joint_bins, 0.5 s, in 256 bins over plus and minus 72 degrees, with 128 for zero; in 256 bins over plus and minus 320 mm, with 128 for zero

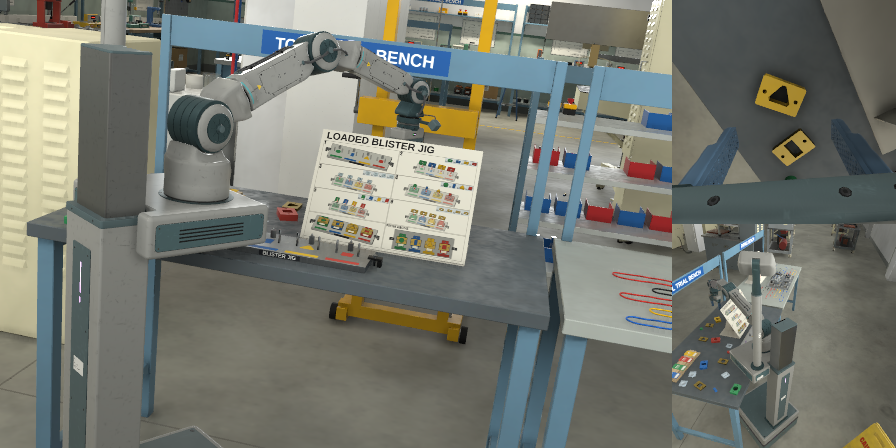R joints -9 60 -18 52 16 71 72, 744 18 997, -1 0 -100, -98 -22 1, 86. Torso joints 592. Base. Camera -894 -1469 1423, 66 70 -26, 74 -66 11

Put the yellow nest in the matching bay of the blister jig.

126 144 124 125 136 117 163 199 128 128 128 128
